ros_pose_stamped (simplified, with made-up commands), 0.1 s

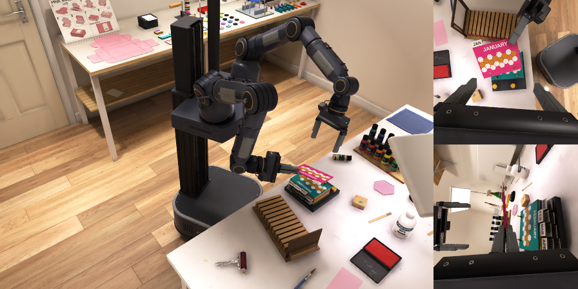R 465 -273 902, 89 43 -17, 0 -36 -93, 3. L 536 -174 997, -7 -33 -94, -80 59 -14, 110. Base. Camera 623 -1262 1826, -35 69 -64, 89 45 0
right_pose: {position: {x: 0.4646, y: -0.2725, z: 0.9024}, orientation: {x: -0.705, y: 0.293, z: -0.428, w: 0.483}}
right_gripper: {position: 0.0030}
left_pose: {position: {x: 0.5359, y: -0.1738, z: 0.9973}, orientation: {x: 0.435, y: -0.884, z: 0.135, w: 0.108}}
left_gripper: {position: 0.1100}
base: {forward: 0.0000, left: 0.0000, turn_left: 0.000}

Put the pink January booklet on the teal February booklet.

right_pose: {position: {x: 0.4641, y: -0.2437, z: 0.8901}, orientation: {x: -0.651, y: 0.379, z: -0.418, w: 0.508}}
right_gripper: {position: 0.0000}
left_pose: {position: {x: 0.5359, y: -0.1738, z: 0.9972}, orientation: {x: 0.435, y: -0.884, z: 0.135, w: 0.107}}
